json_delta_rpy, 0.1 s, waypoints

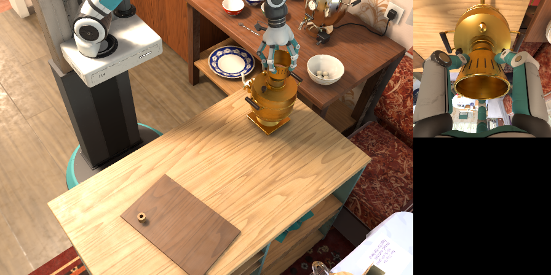R 523 473 320, 32 0 -95, 74 62 25, 83, tips 0 -50 147, 48 -16 146, 28 38 146, -29 40 146, -46 -15 146. Base. Camera 1251 -443 1373, -47 38 -80, 61 79 2

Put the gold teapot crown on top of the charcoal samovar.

{"arm": {"position": {"x": 0.0, "y": 0.0, "z": -35.0}, "rotation": {"roll": 0.7, "pitch": 0.2, "yaw": 0.0}, "grip": 0.43, "thumb": {"thumb_x": 0.0, "thumb_y": 14.2, "thumb_z": -3.2}, "index": {"index_x": -20.9, "index_y": 4.4, "index_z": -5.0}, "middle": {"middle_x": -10.7, "middle_y": -14.8, "middle_z": -4.4}, "ring": {"ring_x": 10.0, "ring_y": -15.0, "ring_z": -4.0}, "little": {"little_x": 19.0, "little_y": 4.0, "little_z": -5.0}}, "base": {"forward": 0.2, "left": 0.0, "turn_left": 0.0}}
